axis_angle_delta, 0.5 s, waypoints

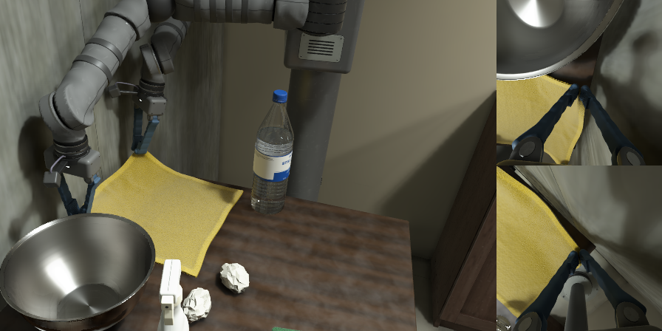R 464 272 816, 20 13 -97, 66 -75 4, 3. L 516 555 813, 5 -1 -100, 99 -16 5, 4. Camera 135 1292 1464, 3 -84 -55, -99 -8 7

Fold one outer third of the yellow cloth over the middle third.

right position: -1.8 0.5 0.6; rotation: -0.21 -0.09 0.97 9.8; gripper: 0.6
left position: -1.5 0.5 0.6; rotation: 0.47 -0.18 -0.87 3.7; gripper: 0.6
